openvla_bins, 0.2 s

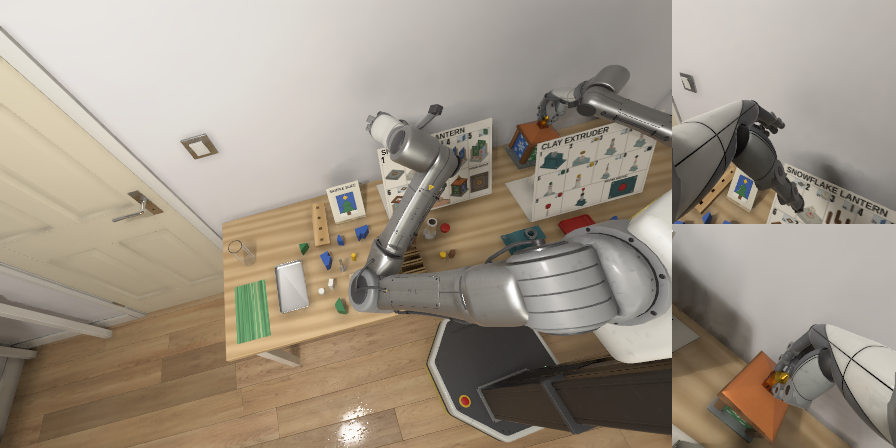R 774 -388 1111, 15 50 85, -33 -79 52, 16, tips 16 33 134, 26 65 135, 6 66 135, -11 47 60. L 169 -259 816, 46 -18 87, 79 52 -31, 104, tips 9 10 133, 25 -112 135, 7 -113 135, -11 -113 131. Base. Camera 1853, -15 -49 -86

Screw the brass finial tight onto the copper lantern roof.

128 128 128 139 164 191 4 128 128 128 128 128 128 128 128 128 128 128 128 128 128 128 128 128 128 255 128 128 128 128 128 128 128 128 128 128 128 128 128 128 128
